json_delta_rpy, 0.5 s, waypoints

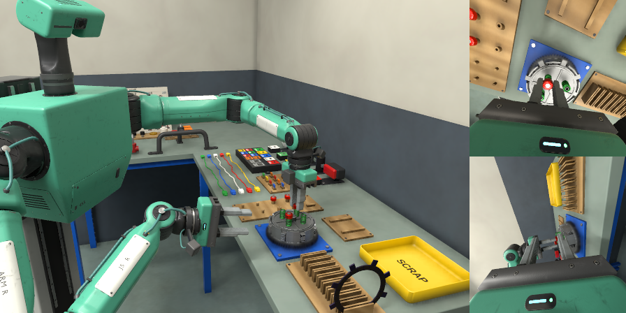R 534 4 147, 85 50 -16, -14 -8 -99, 40. L 642 224 103, 0 0 -100, 67 -74 0, 21. Base. Camera 714 -750 585, -25 91 -33, 97 26 0

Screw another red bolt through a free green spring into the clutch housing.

{"right": {"position": {"x": 0.2, "y": 0.2, "z": 0.0}, "rotation": {"roll": 0.0, "pitch": 0.0, "yaw": -0.1}}, "left": {"position": {"x": 0.1, "y": -0.3, "z": 0.0}, "rotation": {"roll": 0.0, "pitch": -0.2, "yaw": -60.0}, "grip": 0.13}, "base": {"forward": -0.1, "left": -0.1, "turn_left": 0.0}}
